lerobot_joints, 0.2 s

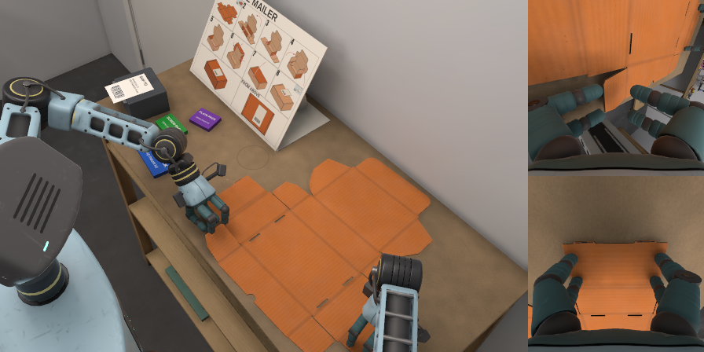R joints 80 49 -89 88 -96 84 36, 520 -254 15, 0 -1 -100, -100 -6 0, 102, tips 19 -59 131, 19 59 131, -19 59 131, -19 -59 131. L joints 78 71 -97 121 -71 45 -52, 395 130 32, 4 -66 -75, 5 -75 66, 29, tips 19 23 109, 19 -22 109, -19 -22 109, -19 23 109. Torso joints 675. Base. Camera 83 -454 1018, 39 50 -77, 79 -61 0
{"right_j1.pos": 80.3, "right_j2.pos": 48.9, "right_j3.pos": -88.6, "right_j4.pos": 88.0, "right_j5.pos": -96.4, "right_j6.pos": 83.9, "right_j7.pos": 36.0, "right_grip.pos": 91, "right_thumb_x.pos": 18.6, "right_thumb_y.pos": -58.9, "right_thumb_z.pos": 131.2, "right_index_x.pos": 18.6, "right_index_y.pos": 58.9, "right_index_z.pos": 131.0, "right_middle_x.pos": -18.6, "right_middle_y.pos": 58.9, "right_middle_z.pos": 130.5, "right_ring_x.pos": -18.6, "right_ring_y.pos": -59.3, "right_ring_z.pos": 131.0, "left_j1.pos": 77.5, "left_j2.pos": 71.3, "left_j3.pos": -96.8, "left_j4.pos": 121.0, "left_j5.pos": -71.1, "left_j6.pos": 45.1, "left_j7.pos": -51.5, "left_grip.pos": 26, "left_thumb_x.pos": 18.6, "left_thumb_y.pos": 23.2, "left_thumb_z.pos": 108.8, "left_index_x.pos": 18.6, "left_index_y.pos": -22.4, "left_index_z.pos": 109.0, "left_middle_x.pos": -18.6, "left_middle_y.pos": -22.4, "left_middle_z.pos": 108.9, "left_ring_x.pos": -18.6, "left_ring_y.pos": 22.6, "left_ring_z.pos": 108.9, "t1.pos": 675.1, "forward.pos": 0.0, "left.pos": 0.0, "turn_left.pos": 0.0}

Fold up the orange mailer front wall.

{"right_j1.pos": 79.3, "right_j2.pos": 48.9, "right_j3.pos": -89.2, "right_j4.pos": 87.7, "right_j5.pos": -97.0, "right_j6.pos": 82.5, "right_j7.pos": 36.0, "right_grip.pos": 77, "right_thumb_x.pos": 18.3, "right_thumb_y.pos": -55.7, "right_thumb_z.pos": 132.1, "right_index_x.pos": 18.6, "right_index_y.pos": 54.9, "right_index_z.pos": 132.8, "right_middle_x.pos": -18.6, "right_middle_y.pos": 53.1, "right_middle_z.pos": 131.9, "right_ring_x.pos": -18.6, "right_ring_y.pos": -52.0, "right_ring_z.pos": 133.0, "left_j1.pos": 76.6, "left_j2.pos": 70.1, "left_j3.pos": -98.0, "left_j4.pos": 120.7, "left_j5.pos": -73.4, "left_j6.pos": 43.7, "left_j7.pos": -50.4, "left_grip.pos": 17, "left_thumb_x.pos": 18.6, "left_thumb_y.pos": 18.7, "left_thumb_z.pos": 107.8, "left_index_x.pos": 18.6, "left_index_y.pos": -17.5, "left_index_z.pos": 106.9, "left_middle_x.pos": -18.6, "left_middle_y.pos": -17.5, "left_middle_z.pos": 106.8, "left_ring_x.pos": -18.6, "left_ring_y.pos": 17.0, "left_ring_z.pos": 107.3, "t1.pos": 674.4, "forward.pos": 0.0, "left.pos": 0.1, "turn_left.pos": 0.0}
